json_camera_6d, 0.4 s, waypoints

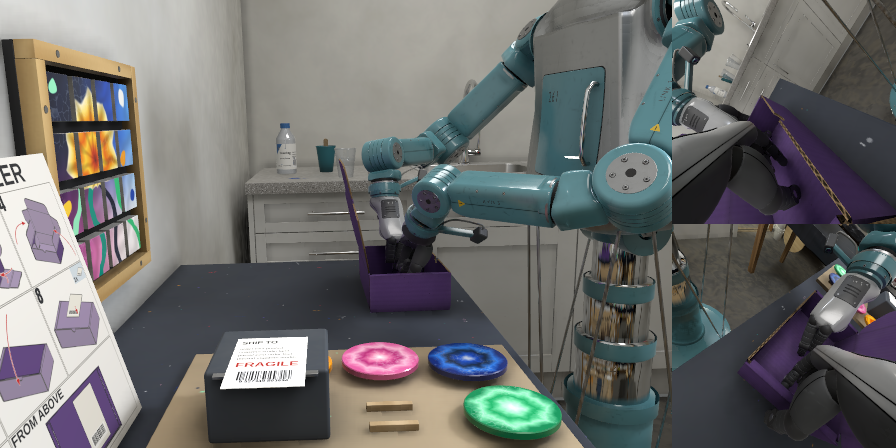R 117 80 1148, 1 86 51, 4 51 -86, 15, tips 16 24 124, 16 66 124, 7 44 66. L 126 115 1029, -27 94 19, -1 20 -98, 16, tips 13 -27 123, 14 -74 125, 6 -43 72. Base. Camera 322, -2 -98 -18
{"right": {"position": [0.117, 0.080, 1.148], "rotation": [0.999, -0.033, 0.030, 0.042, 0.511, -0.859], "gripper": 0.015, "thumb": [0.016, 0.024, 0.124], "index": [0.016, 0.066, 0.124], "middle": [0.007, 0.044, 0.066]}, "left": {"position": [0.126, 0.115, 1.029], "rotation": [0.963, 0.266, 0.047, -0.006, 0.196, -0.981], "gripper": 0.016, "thumb": [0.013, -0.027, 0.123], "index": [0.014, -0.074, 0.125], "middle": [0.006, -0.043, 0.072]}, "base": [0.000, 0.000, 0.000]}

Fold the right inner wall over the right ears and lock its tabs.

{"right": {"position": [0.116, 0.082, 1.149], "rotation": [0.999, -0.034, 0.029, 0.042, 0.512, -0.858], "gripper": 0.046, "thumb": [0.015, 0.005, 0.124], "index": [0.015, 0.089, 0.125], "middle": [0.006, 0.044, 0.077]}, "left": {"position": [0.128, 0.129, 1.026], "rotation": [0.966, 0.255, 0.038, -0.009, 0.180, -0.984], "gripper": 0.023, "thumb": [0.015, -0.020, 0.125], "index": [0.015, -0.073, 0.126], "middle": [0.006, -0.043, 0.073]}, "base": [0.000, 0.000, 0.001]}
